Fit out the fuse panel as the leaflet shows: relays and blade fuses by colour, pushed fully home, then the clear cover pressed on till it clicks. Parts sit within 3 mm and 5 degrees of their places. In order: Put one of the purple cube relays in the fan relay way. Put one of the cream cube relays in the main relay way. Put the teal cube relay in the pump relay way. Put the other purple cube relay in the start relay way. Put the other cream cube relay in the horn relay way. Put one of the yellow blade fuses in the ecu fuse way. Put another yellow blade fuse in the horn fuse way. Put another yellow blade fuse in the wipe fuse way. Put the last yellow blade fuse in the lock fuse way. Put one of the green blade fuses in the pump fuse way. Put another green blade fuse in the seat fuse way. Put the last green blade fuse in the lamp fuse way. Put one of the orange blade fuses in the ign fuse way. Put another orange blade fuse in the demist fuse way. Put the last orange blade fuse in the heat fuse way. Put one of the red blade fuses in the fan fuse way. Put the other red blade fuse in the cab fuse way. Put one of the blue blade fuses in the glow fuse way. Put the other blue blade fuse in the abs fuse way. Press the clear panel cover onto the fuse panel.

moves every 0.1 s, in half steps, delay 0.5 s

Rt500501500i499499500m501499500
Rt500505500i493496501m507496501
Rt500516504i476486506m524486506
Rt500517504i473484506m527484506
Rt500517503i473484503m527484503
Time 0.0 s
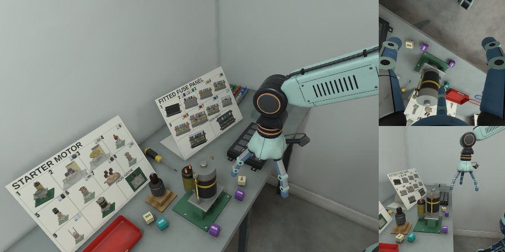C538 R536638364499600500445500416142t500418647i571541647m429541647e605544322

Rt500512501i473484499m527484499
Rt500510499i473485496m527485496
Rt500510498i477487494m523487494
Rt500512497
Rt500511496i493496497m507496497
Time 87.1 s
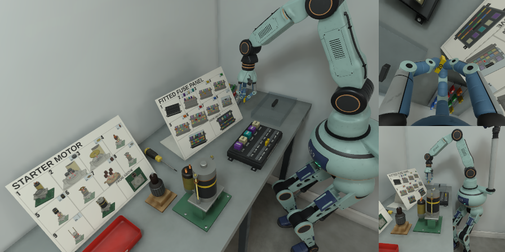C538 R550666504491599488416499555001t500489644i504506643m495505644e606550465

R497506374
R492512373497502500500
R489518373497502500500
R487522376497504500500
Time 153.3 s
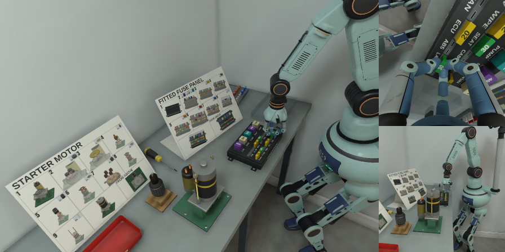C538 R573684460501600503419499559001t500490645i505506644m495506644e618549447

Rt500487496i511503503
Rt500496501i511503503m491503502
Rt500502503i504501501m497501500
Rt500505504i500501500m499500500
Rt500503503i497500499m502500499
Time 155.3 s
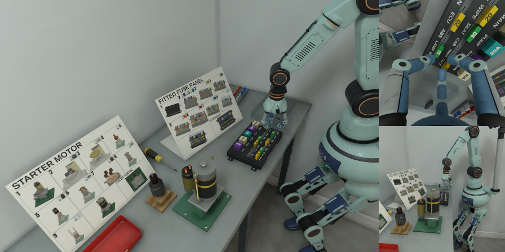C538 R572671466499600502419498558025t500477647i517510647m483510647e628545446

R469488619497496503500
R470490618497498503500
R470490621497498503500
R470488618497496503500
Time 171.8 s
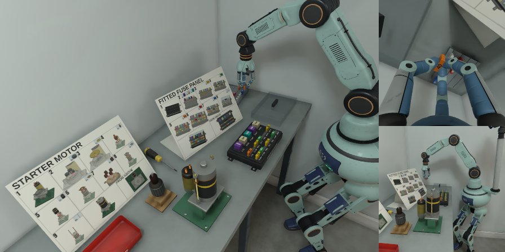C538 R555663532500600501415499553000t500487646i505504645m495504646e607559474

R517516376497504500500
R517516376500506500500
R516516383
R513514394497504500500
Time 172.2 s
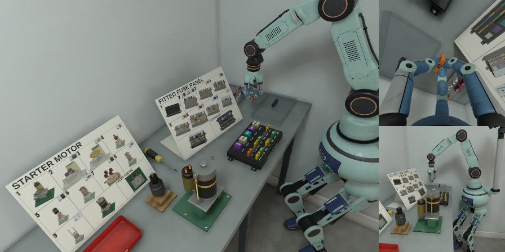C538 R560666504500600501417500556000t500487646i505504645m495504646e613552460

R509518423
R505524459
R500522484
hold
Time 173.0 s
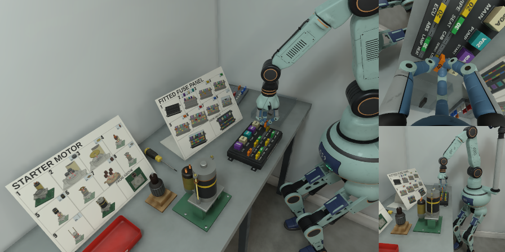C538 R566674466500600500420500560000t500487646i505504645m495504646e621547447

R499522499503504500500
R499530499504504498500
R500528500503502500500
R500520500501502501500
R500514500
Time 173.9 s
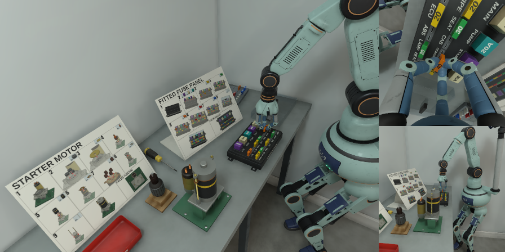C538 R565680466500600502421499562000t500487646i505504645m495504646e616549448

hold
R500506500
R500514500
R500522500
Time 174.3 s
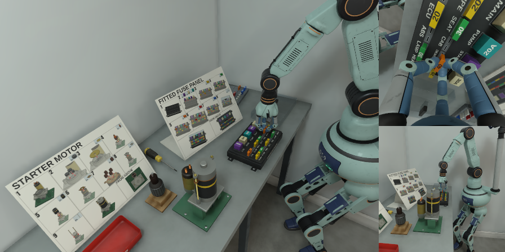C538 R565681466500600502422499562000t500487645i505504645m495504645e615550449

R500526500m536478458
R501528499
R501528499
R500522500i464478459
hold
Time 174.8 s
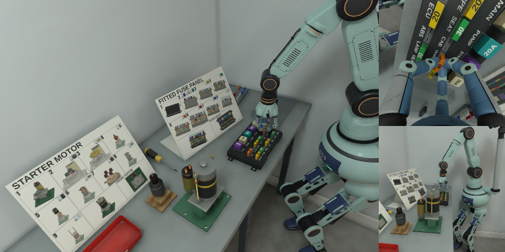C538 R565683466500600502422499562000t500488645i505504645m496504645e614550449

R500516500m536477459
R500502500
R500496500
hold
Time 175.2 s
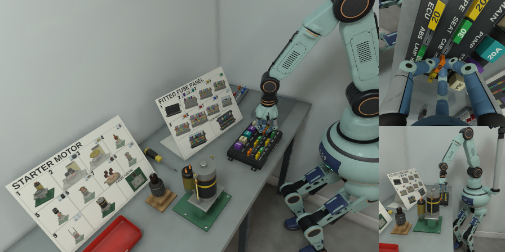C538 R565684466500600502422498562000t500488645i505504645m496505645e613551449

hold
hold
Rt500497500i491494492m508493492
Rt500495500i512505502m488505502
Rt500495499m488505501
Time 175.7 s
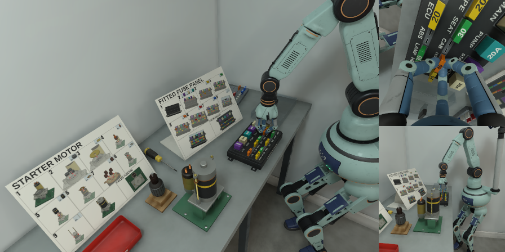C538 R565684466500600502422499562000t500488645i505504645m496504645e613551449

Ri510505502
Rt500501499i506503501m491504501
Rt500501501m497502501
Rt500501502
Rm501500500
Rm501499500
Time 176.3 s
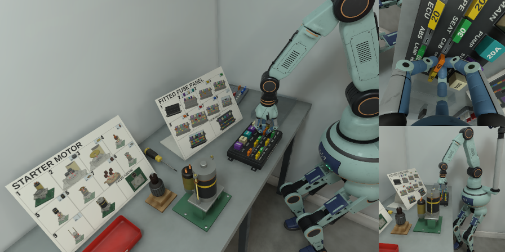C538 R565684466500600502422499562015t500483644i513508646m487508646e613551449

Rt500499501
hold
hold
R500484500t500496500i501501500m499501500
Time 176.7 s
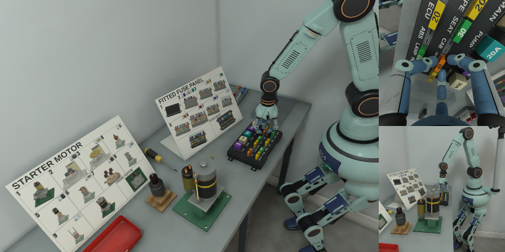C538 R565684466500600502422499562021t500483646i517510647m482510647e613551449

R502466504
R511454518
R522450538500498500500
R535450569500496500500
R542456591500496500500
R531468607500496497500
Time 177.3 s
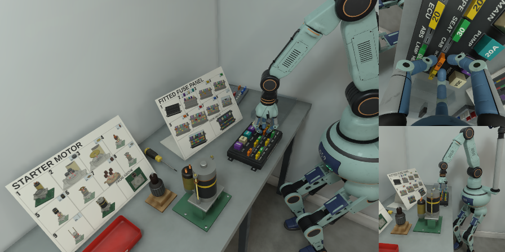C538 R565680466500600502422499562024t500480647i517510647m483510647e616549448

R511484617500496497500
R493500622501496499500
R482510623501494499500
R476514623
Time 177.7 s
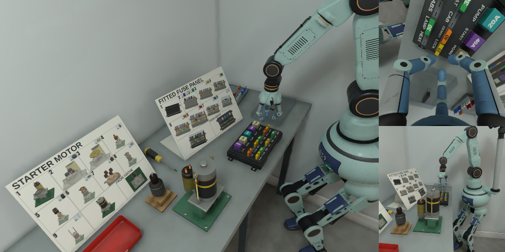C538 R572669480499600502420498560026t500479647i518510647m482510647e626546448

R475516622500496500500
R475516622501496501500
R475514622501496501500
R475514622501494499500
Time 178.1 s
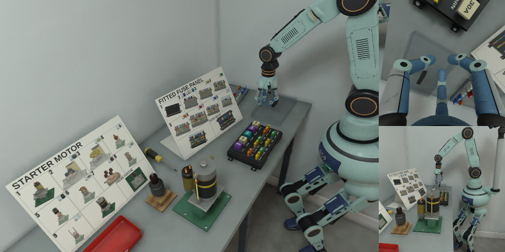C538 R572668506500600501418500557026t500479647i518510647m482510647e618549459

R476516620
R475516622501496501500
R475516622501496501500
R475516622501496501500
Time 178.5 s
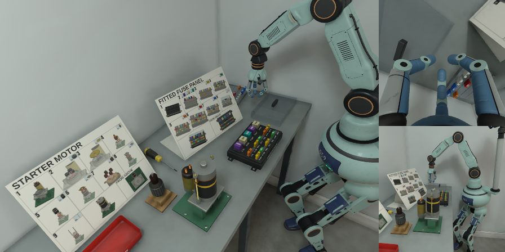C538 R566671533500600500416500555026t500479647i518510647m482510647e608558476

R476516618501496501500
R478520606501496501500
R483526586501496501500
R489534552
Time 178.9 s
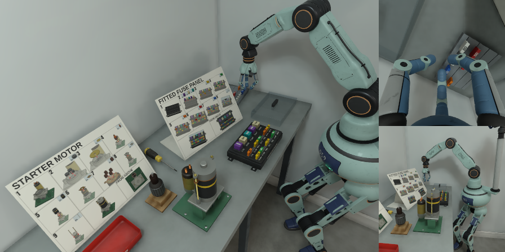C538 R560673559501600500415501552026t500479647i518510647m482510647e602572494

R494534522
R496520504
hold
R500502500
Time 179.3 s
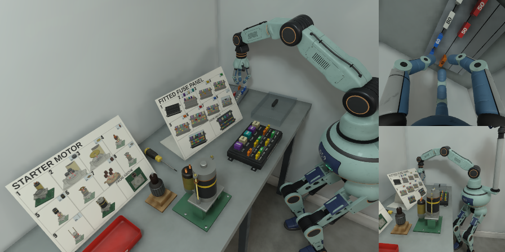C538 R555677582500600499413501549026t500479647i518510647m482510647e599592511

hold
R500504500
R500512500
R501522499
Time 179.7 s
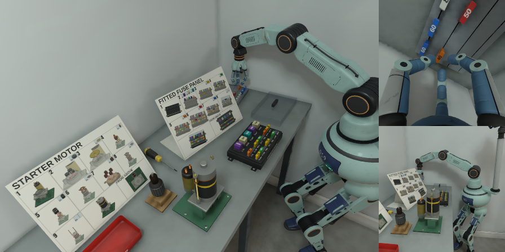C538 R554682584500600500413500549026t500479647i518511647m482510647e599597513

R501528499
R500526500
R499516501
hold
hold
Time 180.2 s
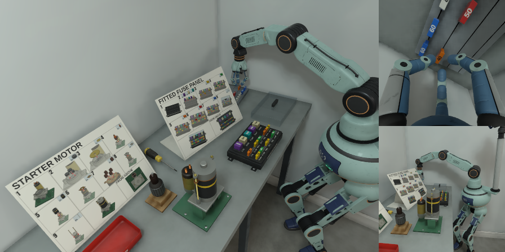C538 R554684585500600500413500549026t500479647i518511647m482510647e599598513

hold
Rt500505500i495497500m505497500
hold
Rt500505500m505497500
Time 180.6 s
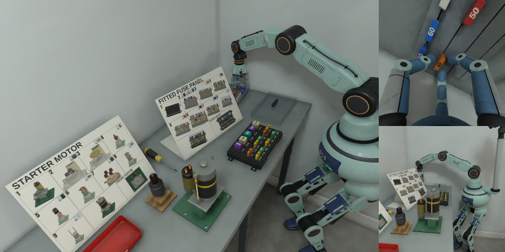C538 R554688585500600500413500549026t500479647i518511647m482510647e598600514

Rt500505500i495497500m505497500
Rt500505500i495497500m505497500
Rt500501500i495497500m505497500
Ri494496499m506496499
Rt500499499i494496499m507496499
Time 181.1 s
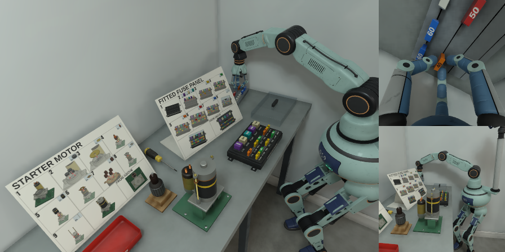C538 R554688584500600500413500549016t500483647i514508647m486508647e598600514

Rt500502499m504497499
Rt500516492i483490487m517489487
Rt500529482i469482470m531481470
Rt500536473i462477455m539477455
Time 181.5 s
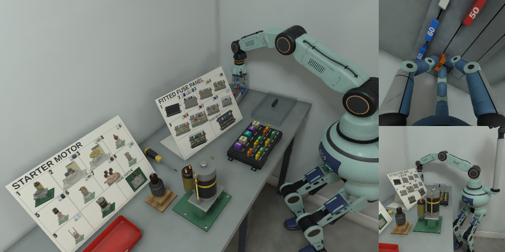C538 R554688584500600500413500549009t500484647i509506648m491506648e598600514

R500490500t500535474i463478458m537478457
R500476500t500534475
R501452496
R503426487
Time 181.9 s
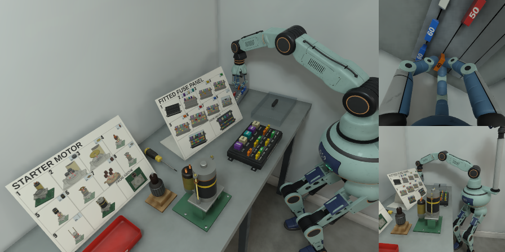C538 R554688584500600500413500549002t500486646i505504646m495503646e598600514

R508428461
R512452426499502499500
R516474397499504499500
R521490385500504500500
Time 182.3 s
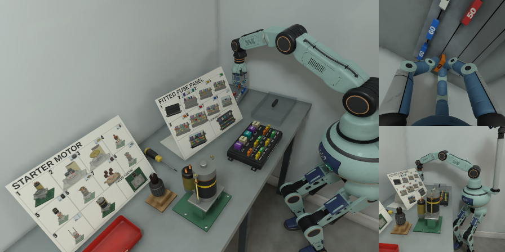C538 R555682584500600500413500549001t500487645i505504645m495504646e599597513

R521496380500504500500
R521498380499504499500
R522500378499504499500
R524500377499504499500
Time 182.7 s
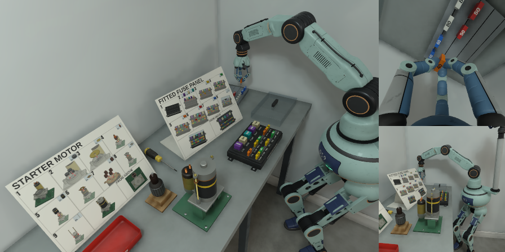C538 R557671570500600500414500551001t500487645i505504645m495504646e601579501

R522500378
R521500380497504500500
R521500380497506500500
R522500378
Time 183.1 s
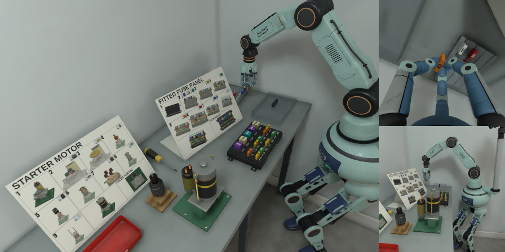C538 R563671543500600501415499553001t500487645i505504645m495504646e606563482

R522500378499504499500
R521500380
R521500380499504499500
R521498380
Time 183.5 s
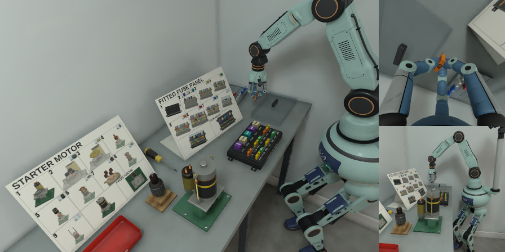C538 R568671517499600501417499556001t500487645i505504645m495504646e613553466

R519498388497504500500
R515500401
R510508429
R505518464
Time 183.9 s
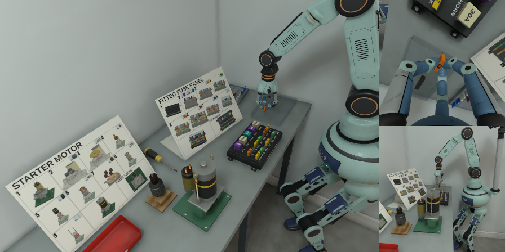C538 R573671490500600501419499558001t500487645i505504645m495504646e622547452

R501520487499502499500
hold
hold
hold
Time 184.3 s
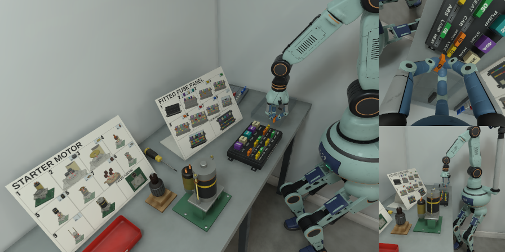C538 R578672469499600501420499559001t500487645i505504645m495504646e631545445

hold
R499514499501502499500
R500528497504504498500
R499530499504504498500
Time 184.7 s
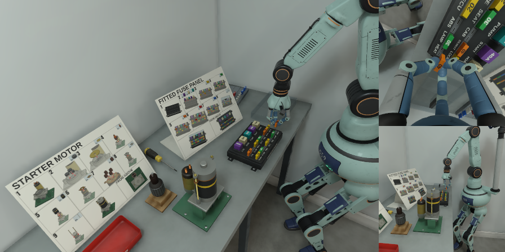C538 R578674467500600501420500560001t500487645i505504645m495504646e629545446

R499526499503504500500
R500518500
R500512500
hold
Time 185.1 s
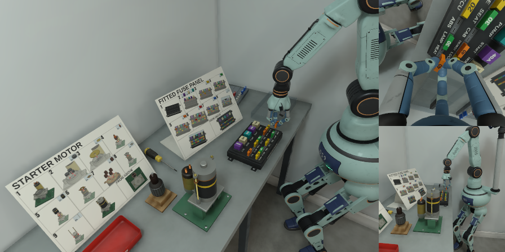C538 R578677467501600502421500561001t500487645i505504645m495504646e626546446

hold
hold
R501512499
R501520499
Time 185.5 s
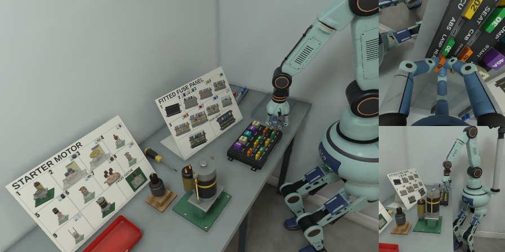C538 R577681467501600503422499563000t500487645i505504645m495504645e622547447

R501524501t500533476
R503526500
R501528499m536477459
R501522499
R500522500
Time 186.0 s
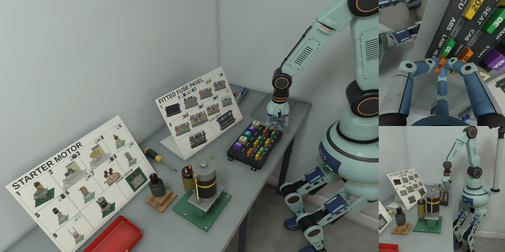C538 R577683467501600503422499563000t500488645i505504645m495504645e621548448

R500520500
R500510500
R500498500
R500496500
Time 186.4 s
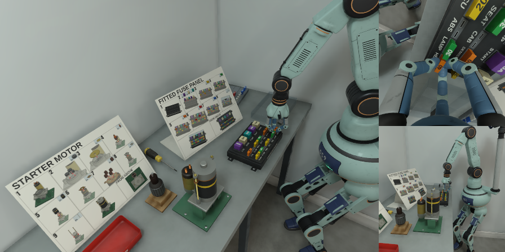C538 R578685467500600503422498563000t500488645i505504645m496505645e619548448

Rm536477458
hold
hold
Rt500502496i492494492m508493491
Rt500484498i512506501m488505501
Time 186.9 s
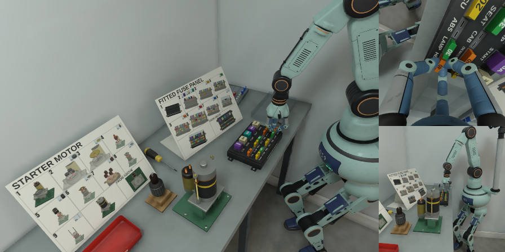C538 R578684467501600503422499563000t500488645i505504645m496504645e620548448

Rt500486497
R501498499t500484497i510505502
Rt500498501m491504502
Rt500504504m497502501
Rm499500500
hold
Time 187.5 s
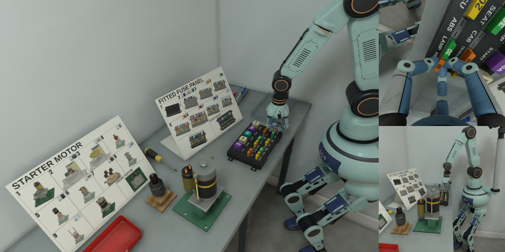C538 R577684467501600503422499563010t500480643i508506644m492506645e620548448

hold
Rm501500500
hold
hold
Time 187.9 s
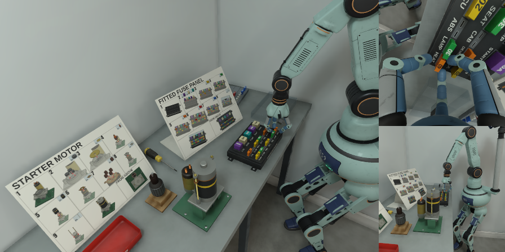C538 R578684467501600503422499563027t500475645i516509646m482510647e620548448

R500482500
R500466503
R498464520500498500500
R493470544499498501500
R486484579496496502500
R484496609496494502500
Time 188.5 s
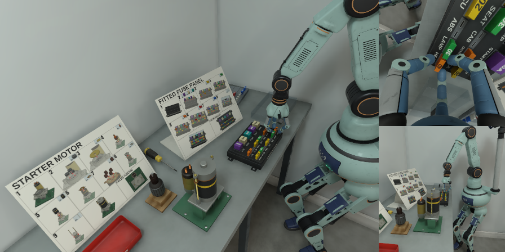C538 R578684467501600503422499563024t500477646i516509646m483510647e621547448

R482500623495494503500
R479500626495494503500
R473502623495494503500
R466502622495494503500
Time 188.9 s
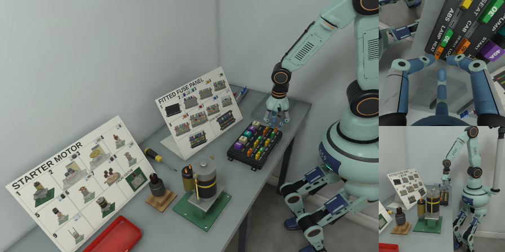C538 R576676474500600502421499562024t500477646i516509646m483510647e624547449

R456502619496494504500
R448502617497494503500
R440502613497494503500
R433502609496494504500
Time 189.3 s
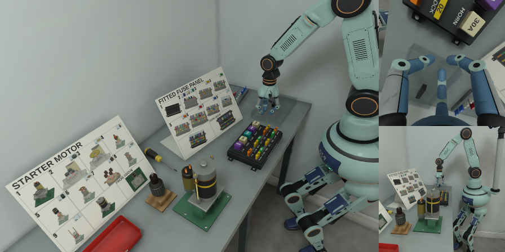C538 R571676500498600497419500558024t500477646i516509646m483510647e614552462

R427502604495494506500
R425504599496496504500
R433508588496496504500
R445514571498496506500
